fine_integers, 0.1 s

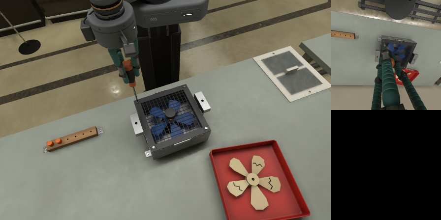R 408 -132 253, 0 0 -100, -89 46 0, 31. Base. Camera 807 -63 687, -50 4 -86, 15 99 -4
40821,-13182,25348,16276,-26863,55,3071,0,0,0

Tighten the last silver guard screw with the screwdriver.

40746,-13235,25347,22587,-21843,54,2136,1,6,0
